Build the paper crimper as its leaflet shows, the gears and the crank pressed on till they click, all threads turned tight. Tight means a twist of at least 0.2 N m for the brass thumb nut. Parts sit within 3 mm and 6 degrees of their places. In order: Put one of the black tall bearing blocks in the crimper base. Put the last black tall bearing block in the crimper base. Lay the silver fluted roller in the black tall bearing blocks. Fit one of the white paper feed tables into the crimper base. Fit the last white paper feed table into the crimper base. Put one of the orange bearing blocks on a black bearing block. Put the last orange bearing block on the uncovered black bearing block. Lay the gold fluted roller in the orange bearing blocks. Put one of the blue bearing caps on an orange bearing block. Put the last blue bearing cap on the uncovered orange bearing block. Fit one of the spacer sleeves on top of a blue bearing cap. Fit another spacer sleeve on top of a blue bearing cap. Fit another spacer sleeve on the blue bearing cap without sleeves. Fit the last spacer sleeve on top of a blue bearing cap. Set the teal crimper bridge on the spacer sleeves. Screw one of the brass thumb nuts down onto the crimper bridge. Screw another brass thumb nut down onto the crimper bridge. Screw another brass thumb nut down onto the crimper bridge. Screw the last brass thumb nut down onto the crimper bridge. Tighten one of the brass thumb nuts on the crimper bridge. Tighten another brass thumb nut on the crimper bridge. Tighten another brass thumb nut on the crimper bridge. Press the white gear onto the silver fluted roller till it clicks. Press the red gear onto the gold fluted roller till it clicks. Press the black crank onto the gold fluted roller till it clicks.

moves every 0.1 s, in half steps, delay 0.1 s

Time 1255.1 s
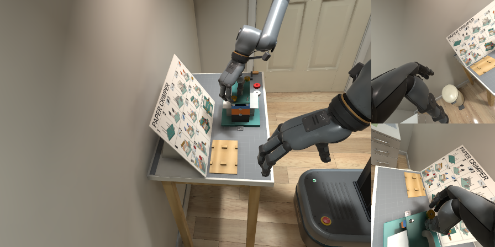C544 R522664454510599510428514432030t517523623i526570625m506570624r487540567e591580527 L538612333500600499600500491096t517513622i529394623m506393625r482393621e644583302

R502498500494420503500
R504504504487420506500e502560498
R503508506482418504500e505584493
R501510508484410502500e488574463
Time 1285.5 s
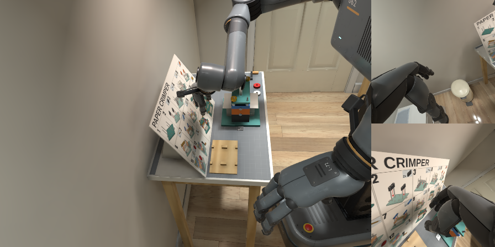C544 R491654432499600500481500598034t517521623i526572625m506572624r487540566e538591483 L531612308500600500599500512096t517513622i529394623m506393625r482393621e640583300

R512510611500492498500e517464599
R512512609500492498500
R510516610502492500500
R510518608502492500500
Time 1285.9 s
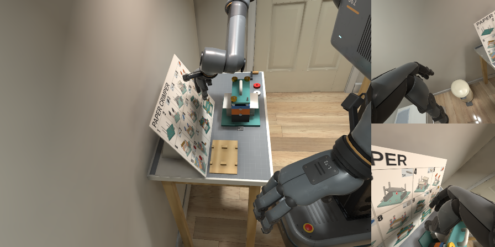C544 R493657459499600500474500597034t517521623i526572625m506572624r487540566e543582509 L531612309500600500599500512096t517513622i529394623m506393625r482393621e640582300

R508520608500492500500
R506520608500492500500e544484573 Le500500502
R504522608502494500500e548492569
R502522606502494500500e550498565
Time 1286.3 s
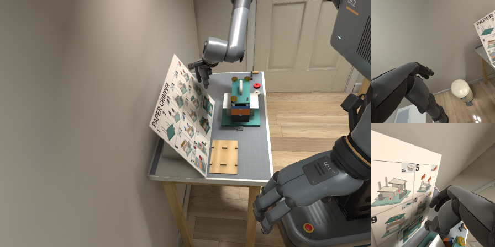C544 R494661479499600500469499595034t517521623i526572625m506572624r487540566e550580522 L531612309500600499599500512096t517513622i529394623m506393625r482393621e640582300

R500524605500492500500e550496555 Le498502500
R498528605500492500500e550492549
R494530605500492500500e545492539
R490528606500492502500
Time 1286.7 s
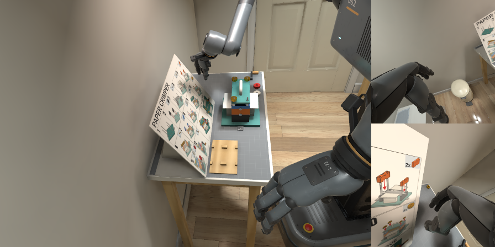C544 R494667502500600501464499593034t517521623i526572625m506572624r487540566e561579534 L531612309500600500599500512096t517513622i529394623m506393625r482393621e640583300

R486532604500492502500
R481536601500492500500
R471536598502492500500
R462538595502492502500
